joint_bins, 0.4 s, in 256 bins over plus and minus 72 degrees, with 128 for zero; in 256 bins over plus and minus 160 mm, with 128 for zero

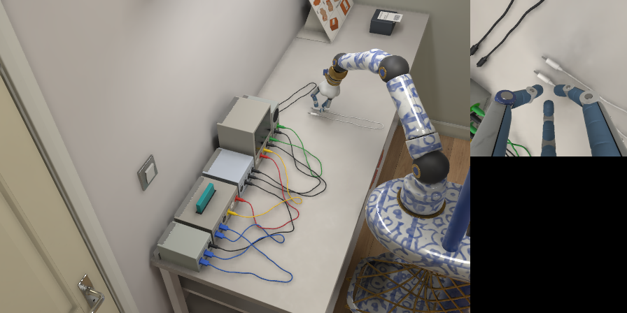R joints 48 49 7 74 10 45 128, 545 -388 880, 29 2 -96, -95 -4 -29, 21, tips 0 -19 147, 16 9 146, -16 9 146. Torso joints 512. Base. Camera 68 1230 2287, 35 -61 -71, -90 -43 -8

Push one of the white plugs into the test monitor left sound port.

123 138 126 119 127 127 131 38 128 128 128 128 128 128 128 128 128 128 128 128 128
